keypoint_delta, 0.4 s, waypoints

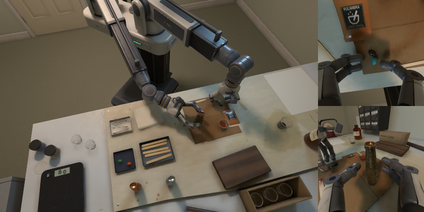R 156 671 317, 88 22 -42, -43 -1 -90, 47, tips 0 -32 146, 12 32 146, -12 32 146. L 286 715 429, -1 100 0, -100 -1 -1, 35, tips 0 27 130, 12 -26 130, -12 -25 130. Camera 728, -2 87 50, 100 3 0

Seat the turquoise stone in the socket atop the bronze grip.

R500500500502500504498500496t500499500i500499500m500500500 L500512501496500499505500499t500500500i500500500m500500500
